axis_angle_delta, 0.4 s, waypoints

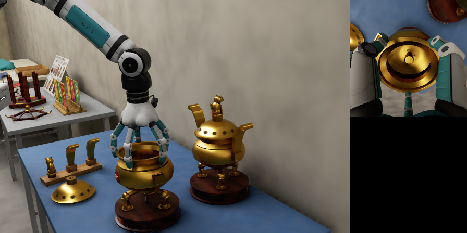R 633 -168 199, -1 3 -100, 17 -98 -3, 131, tips 0 -77 148, 68 -24 147, 42 57 147, -43 58 147, -70 -24 147. Base. Camera 674 -1169 587, 5 96 -28, 100 -7 -6

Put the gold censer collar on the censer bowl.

position: 0.0 0.0 -0.2; gripper: 11.7; thumb: 0.0 1.0 0.1; index: -1.6 0.3 0.0; middle: -0.7 -1.1 0.1; ring: 0.7 -1.3 0.1; little: 1.7 0.4 0.1
base: 0.0 0.0 0.0
